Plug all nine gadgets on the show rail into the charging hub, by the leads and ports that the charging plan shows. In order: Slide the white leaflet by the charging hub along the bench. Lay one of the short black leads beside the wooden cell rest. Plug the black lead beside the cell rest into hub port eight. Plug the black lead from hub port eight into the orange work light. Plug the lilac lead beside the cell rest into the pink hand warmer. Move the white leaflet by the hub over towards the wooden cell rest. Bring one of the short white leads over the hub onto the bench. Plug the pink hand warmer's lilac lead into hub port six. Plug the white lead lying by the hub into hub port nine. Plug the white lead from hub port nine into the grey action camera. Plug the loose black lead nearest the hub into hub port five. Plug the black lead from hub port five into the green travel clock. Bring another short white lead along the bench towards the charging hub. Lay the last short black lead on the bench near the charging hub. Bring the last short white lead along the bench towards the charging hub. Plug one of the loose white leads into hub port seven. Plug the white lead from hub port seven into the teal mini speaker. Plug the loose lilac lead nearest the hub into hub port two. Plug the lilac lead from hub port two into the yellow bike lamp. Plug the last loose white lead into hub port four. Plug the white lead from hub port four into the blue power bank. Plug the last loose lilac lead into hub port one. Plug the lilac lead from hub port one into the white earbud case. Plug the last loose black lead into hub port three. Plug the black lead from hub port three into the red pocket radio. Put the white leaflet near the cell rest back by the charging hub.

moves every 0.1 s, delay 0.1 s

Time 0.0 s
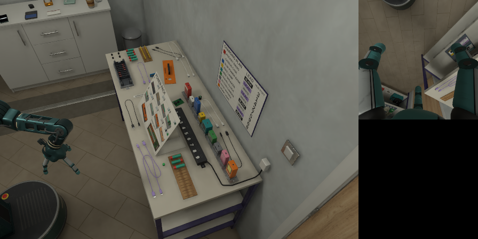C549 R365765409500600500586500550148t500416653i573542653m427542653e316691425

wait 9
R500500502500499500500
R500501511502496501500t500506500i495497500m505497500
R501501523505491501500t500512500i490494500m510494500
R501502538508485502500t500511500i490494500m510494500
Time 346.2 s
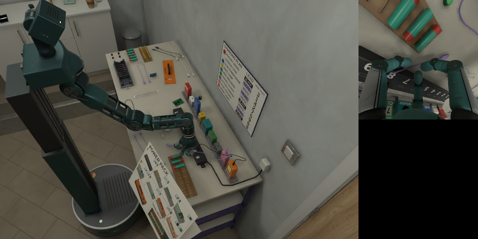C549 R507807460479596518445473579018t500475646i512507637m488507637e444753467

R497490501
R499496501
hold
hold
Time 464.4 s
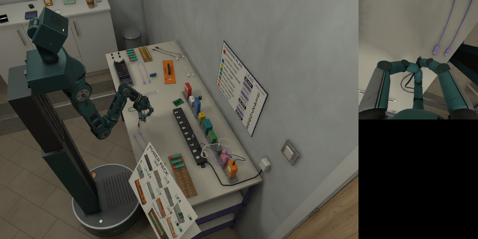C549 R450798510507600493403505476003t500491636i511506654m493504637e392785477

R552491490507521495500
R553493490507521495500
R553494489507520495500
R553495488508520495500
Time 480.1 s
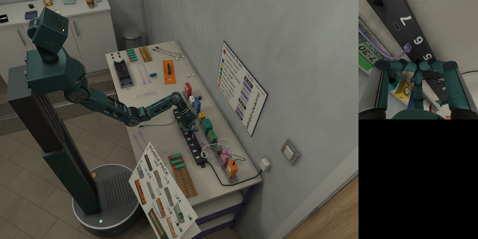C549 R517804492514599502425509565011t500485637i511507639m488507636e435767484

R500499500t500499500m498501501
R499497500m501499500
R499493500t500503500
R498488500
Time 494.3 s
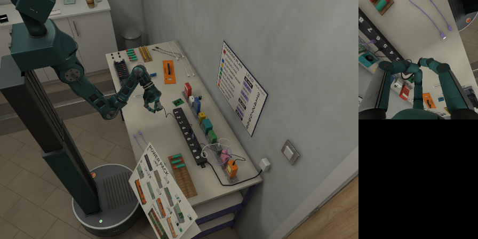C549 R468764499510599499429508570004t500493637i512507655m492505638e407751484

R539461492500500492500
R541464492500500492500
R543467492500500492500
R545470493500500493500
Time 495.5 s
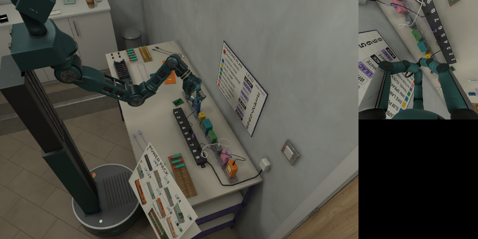C549 R528736489534594502430524567004t500493637i512507655m492505638e446727486

R539538492504497499500
R533544492504497499500
R524543492504498499500
R517539494504498500500
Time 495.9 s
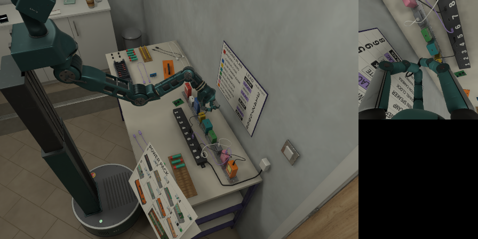C549 R545750485534594508428521566004t500493637i512507655m492505638e451721481

R511530496
R507522496502499499500
R503513498
hold
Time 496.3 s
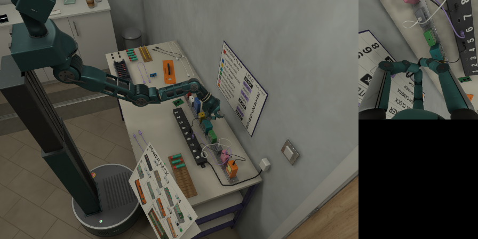C549 R550763483533593512426518565004t500493637i512507655m492505638e453719479

hold
hold
hold
R500502500
R500507500e500507500
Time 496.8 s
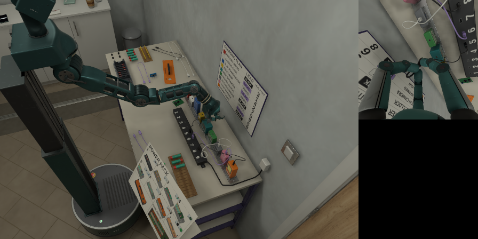C549 R551764483534593513426518565004t500493637i512507655m492505638e453720478

R499515500e500516500
R499523500e500522500
R500527500e500522500
R501524500e500521500
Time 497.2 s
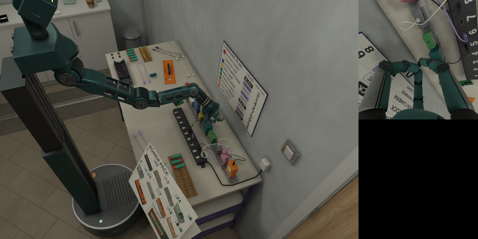C549 R550770483534593513426518565004t500493637i512507655m492505638e453725478

R500522500e500521500
R500520500e500521500
R499521500e500521500
R500519500e500520500
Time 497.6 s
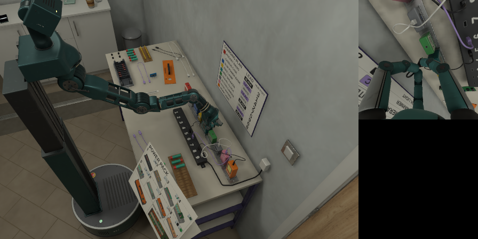C549 R551780483534593513426518565004t500493637i512507655m492505638e452734478

R500520500e500520500
R500518500e501520500
R500512500e501518500
hold
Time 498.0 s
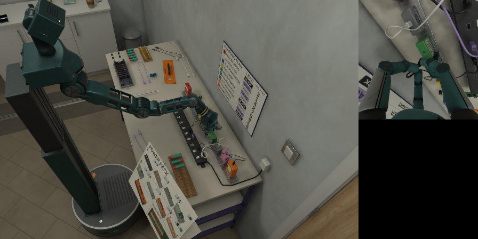C549 R550788483534593513426518565004t500493637i512507655m492505638e452742478

hold
hold
hold
hold
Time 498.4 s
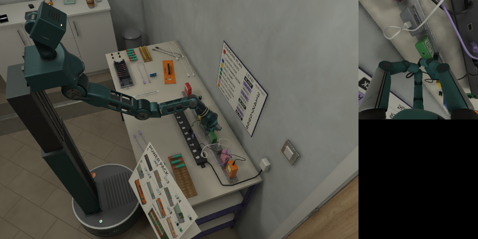C549 R551789483534593513426518565004t500493637i512507655m492505638e453745478

R500504500
R501506500500501500500
R501508500
R501507500
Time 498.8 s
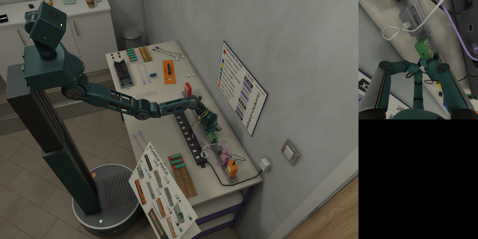C549 R551790483534593513426518565004t500493637i512507655m492505638e453745478

R500506500
R500505500
R500505500
R500505500
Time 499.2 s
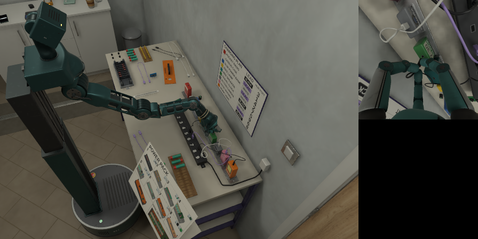C549 R551793483534593513427518566004t500493637i512507655m492505638e453744478

R500508500
R500511500
R499514500
R499517500i504502499
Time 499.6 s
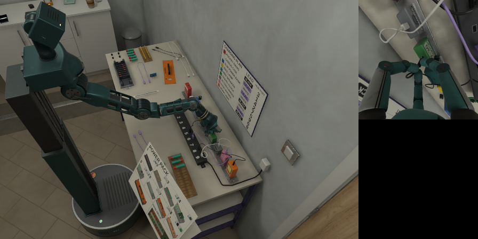C549 R551793483535593513427519566004t500493637i512507655m492505637e453744478

R500520501i508504499
R500522501
R498522500i505503498
Ri497498499
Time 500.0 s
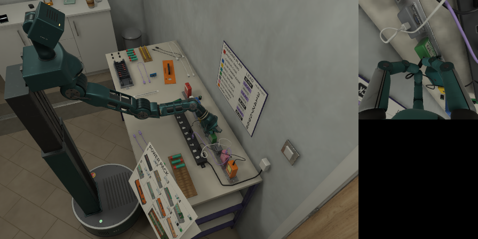C549 R552794483537592513427520566008t500492635i517510654m492505635e453743478

R495521500499501504500i494497499
hold
R496521500
hold
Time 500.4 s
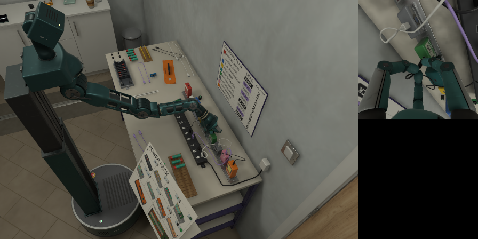C549 R552794483537592513428520566007t500492635i515509653m491505635e454743479

Ri494497499
R496519500i492495498
R496512500i489494497
R497504500i488493496
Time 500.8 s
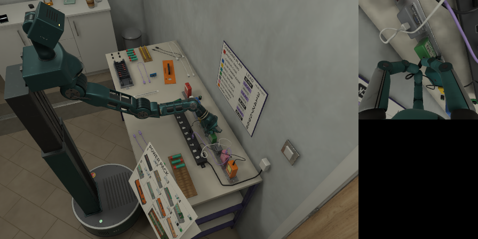C549 R552794483536592512427520566006t500492635i514508654m492505635e454743479

R498499500i487493494
R499495500i489493493
R499491501
R499489502
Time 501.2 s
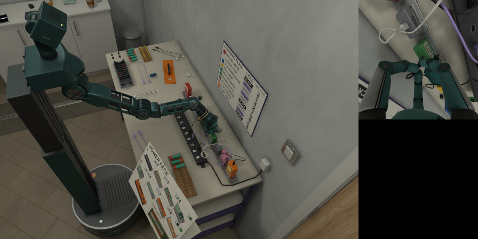C549 R551793483534593512427518566003t500492637i511506653m492505637e453744479

R499491502
R500496501
R501499500
R501499500
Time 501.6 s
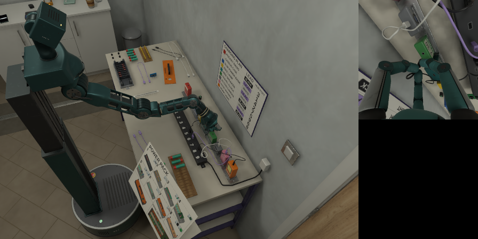C549 R551790484534593512427518566003t500492637i511506653m492505637e453744479

hold
hold
hold
hold
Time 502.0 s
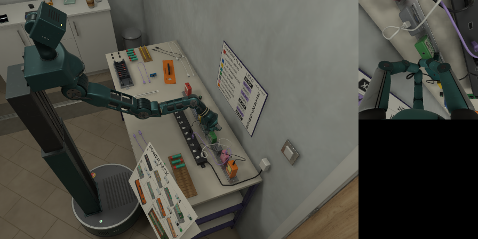C549 R551790484534593512427518566003t500492637i511506653m492505637e453744479

R500503499498501501500
R500505499496502502500
R500506499495503503500
R500506499495504503500
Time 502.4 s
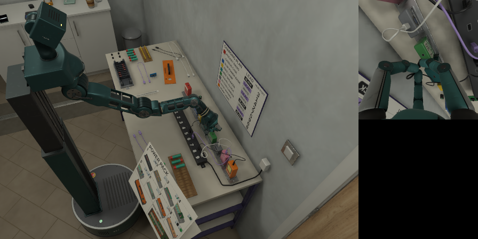C549 R551791483532594508428519567003t500492637i511506653m492505637e454743480

R500505499
R500505500
R500505500
R500504500
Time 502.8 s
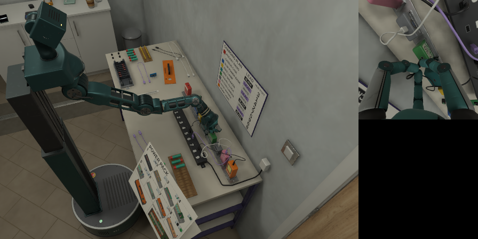C549 R551793483530595504429520568003t500492637i511506653m492505637e456739481

R500504500
hold
R500503501
hold
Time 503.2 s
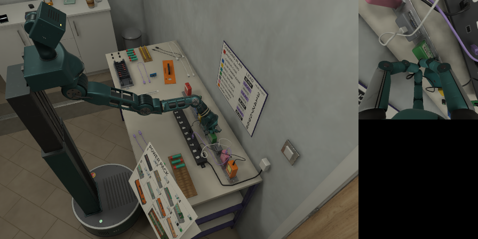C549 R551794483531595504430520568003t500492637i511506653m492505637e456739481

R500503500
hold
hold
R500501500
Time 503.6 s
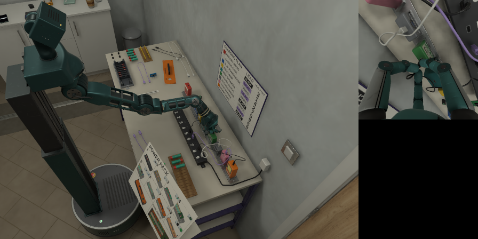C549 R551794483531595504430520568003t500492637i511506653m492505637e456739481

R500499500
R500498500
R501498500
hold
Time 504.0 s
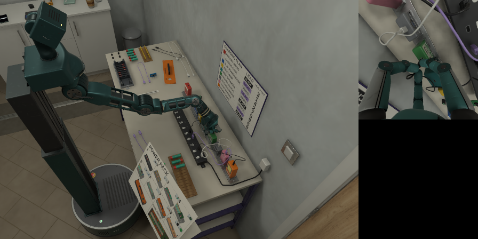C549 R551793483530595504429520568003t500492637i511506653m492505637e456739481

R500500499
R500502500
R500503500
R500503500
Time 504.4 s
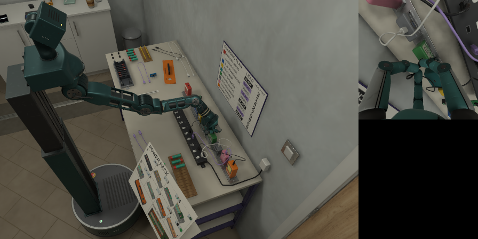C549 R551794483530595504430520568003t500492637i511506653m492505637e456739481

R500504500
hold
hold
hold
R500504500
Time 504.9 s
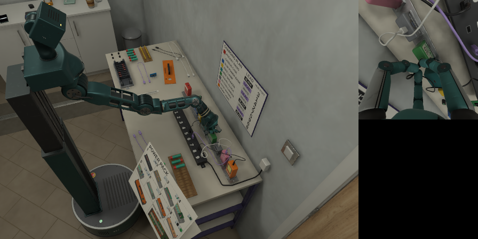C549 R551794483531595504430520568003t500492637i511506653m492505637e456739481

R500505500
R500506500
R500507500
hold
hold
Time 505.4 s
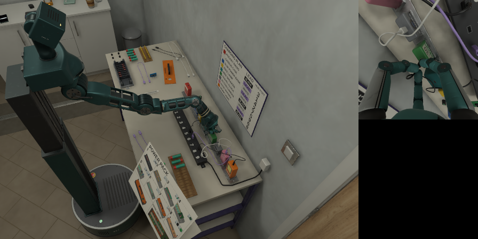C549 R551794483531595504430520568003t500492637i511506653m492505637e456739481

hold
R499507500
R498508499
R498509500
R499510501
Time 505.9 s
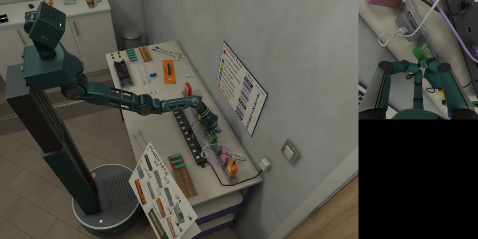C549 R551794482531595504430520568003t500492637i511506653m492505637e456739481

hold
R500511500
R500512499i502501500
R500512498i503502500
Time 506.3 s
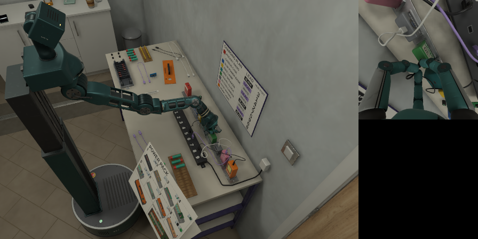C549 R551795483532595504430521568004t500492636i511506653m492505637e456739481

R498513498i503502500
hold
R496513499499500502500
Ri499499500
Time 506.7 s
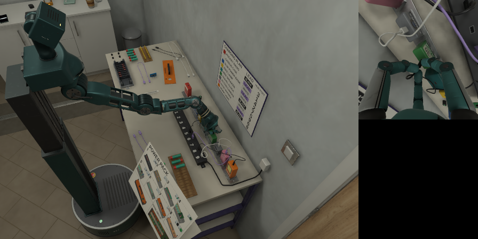C549 R552795482532595504430521568006t500492636i514508653m492505636e456739481

hold
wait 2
R497510499
R497511499
R497512499
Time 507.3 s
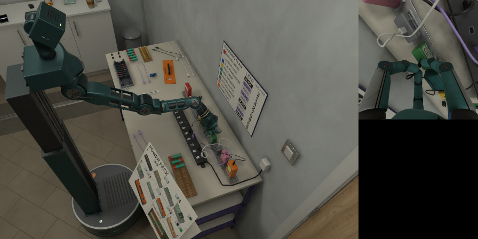C549 R551796482532595504430521568005t500492636i513508653m492505636e456739481

R497513499
hold
hold
R498508499
R498503500
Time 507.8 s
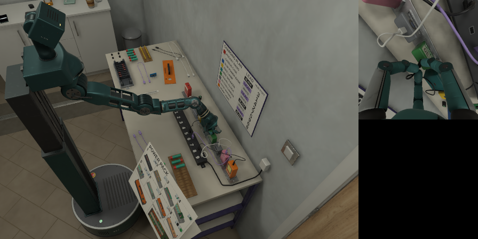C549 R551796483532595504430521568005t500492636i513508653m492505636e456739481

R499500500
R499498500
R499497500
R499497500i499499500
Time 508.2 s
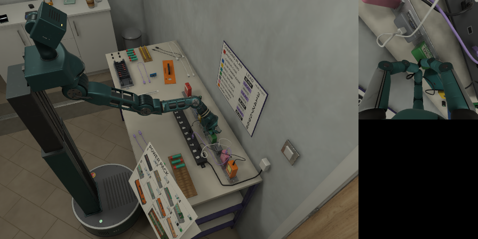C549 R551796483530595503429520568005t500492637i513508653m492505637e456739481

hold
hold
Rt500488500i504502487m491505499
R500499499t500486500m490506499
R500500499t500486499m489506499
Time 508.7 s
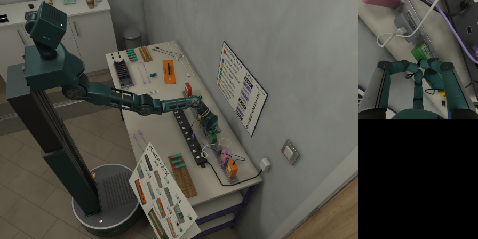C549 R551795483530595503429520568008t500488637i512507646m490506636e456739481

R499501500t500496500i502501494m495503501
R499500500t500502499m500500501
R499498500t500504500
R498493500i500500499m502499500
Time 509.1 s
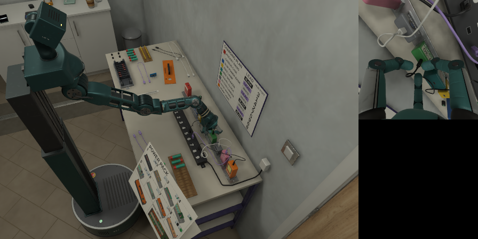C549 R551795482530595503429520568021t500481636i515509637m483510637e456739481

R496488500
R493481500
R491474499
R490469499
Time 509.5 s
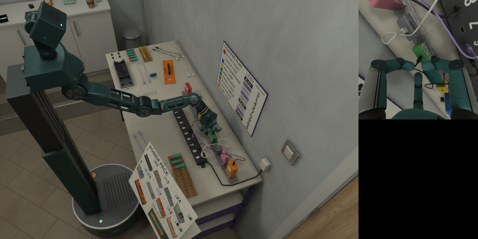C549 R549789482531595503430520568019t500482636i515509637m484509637e454742481

R490470499
R493480500
R497493500
R500500500
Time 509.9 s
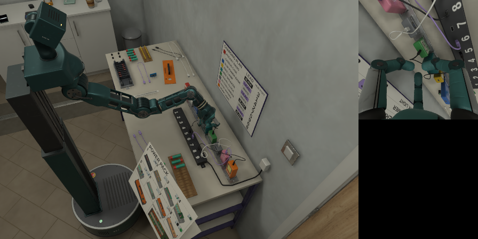C549 R545779482531595503429520568019t500482636i515509637m484509637e452745481

hold
hold
hold
R498501500505505499500i499499499m501499499
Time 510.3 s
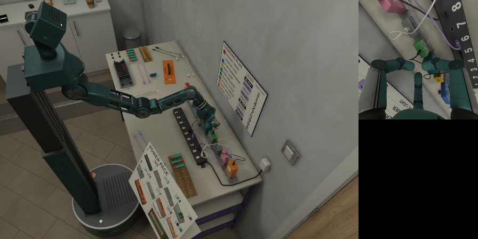C549 R545779482530595503429520568019t500482636i515509637m484509637e452744481

R495503500510511499500t500503498i496498497m504498497
R491506500516518498500t500500499i499499499m501499499
R490507500520524497500t500502499i496498498m504498498
R489508500522526497500t500504498i495497497m505497497
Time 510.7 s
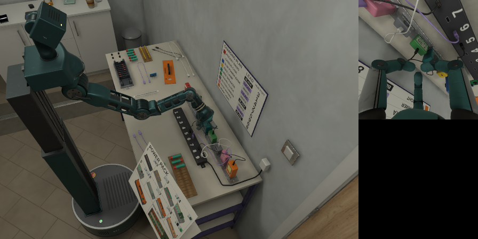C549 R543780482534593513444509582014t500484635i513507635m487508635e451746480

R488508501522527497500i494497497m506497497
R488508501522527497500t500499502i503502503m497501503
R488507502522527497500i505503504
R488507501521527498500
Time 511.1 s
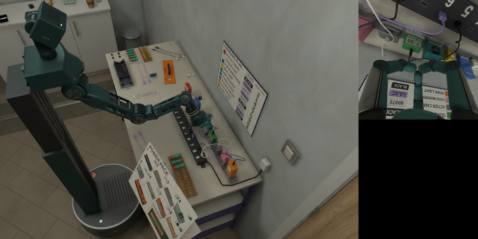C549 R539783483547584526480482596009t500486635i510506634m489506634e447752477

R488507502521527498500m498501501
R488506502521527498500
R488505501521527498500
R488504501521527498500
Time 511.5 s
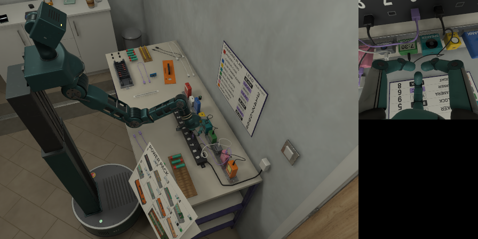C549 R534786484561574529515453587015t500484637i514508637m486508637e441758476

R487504501521527499500
R486503502520528499500
R486502501520528499500
R485501501520528499500
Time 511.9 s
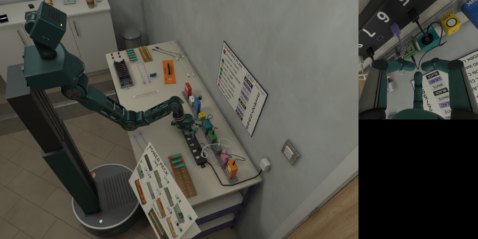C549 R529787484573564522544431557015t500484637i514508637m486508636e435763475

R485500500520528500500
R484499501520528500500
R484498500520528500500
R483497499521527501500
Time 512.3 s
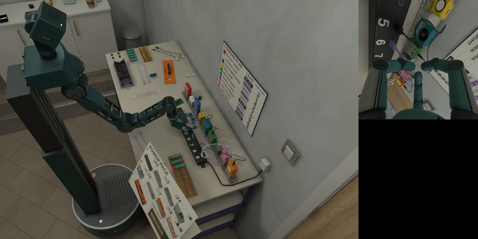C549 R522787484580559508558420514015t500484637i514508637m486508636e429768475

R483496499521528501500
R482494499520528502500
R481494499520528502500
R481492499520528502500
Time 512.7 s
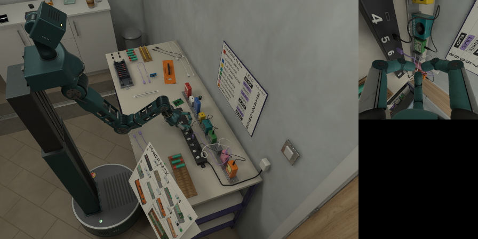C549 R515784484579561493556424467015t500484637i514508637m486508636e423771474

R480491498521528503500
R480489498521528504500
R479489497521527504500
R478489497521527504500
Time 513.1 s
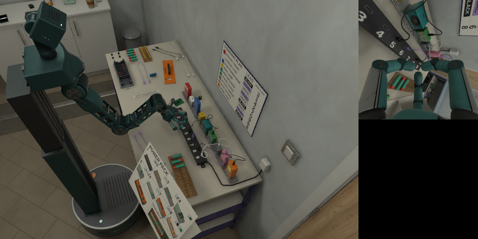C549 R506781483571568481537442428015t500484637i514508637m486508636e420772474

R478488497521527505500
R478486497521527506500
R477485497521527506500
R477485497521527506500
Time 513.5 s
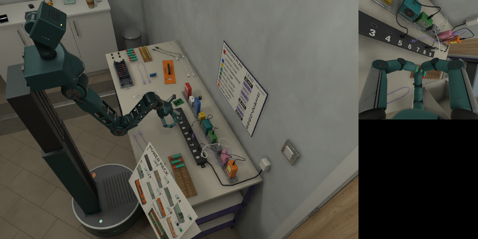C549 R496775481558579479507469405015t500484637i514508637m486508636e419773473

R476485497522527506500
R476484497522527506500
R476484497522526506500
R476484497522526506500
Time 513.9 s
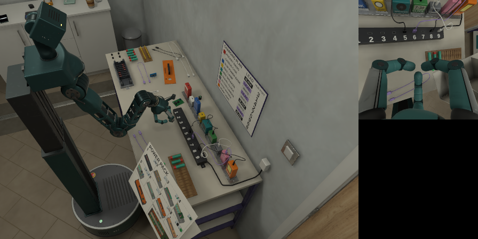C549 R486769481544589485471499404015t500484637i514508637m486508636e419773471

R476484497522526507500
R476484497523525507500
R481487497519521506500
R490493499511512503500
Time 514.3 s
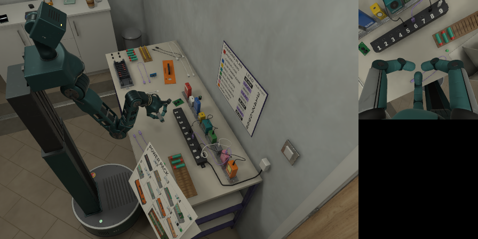C549 R476762480533594502438523425015t500484637i514508637m486508636e419773467

hold
hold
hold
B500500502
